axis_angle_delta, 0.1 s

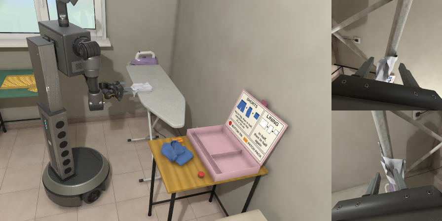R 492 -110 87, 98 -16 -8, -7 5 -100, 36. L 545 -6 53, 83 -56 -4, 3 -2 100, 70. Base. Camera -648 -1543 1049, 64 56 -53, 70 -71 9

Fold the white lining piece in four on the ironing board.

right position: 0.7 -0.2 -0.1
left position: 0.6 -0.4 0.0
base: 0.0 0.0 0.0
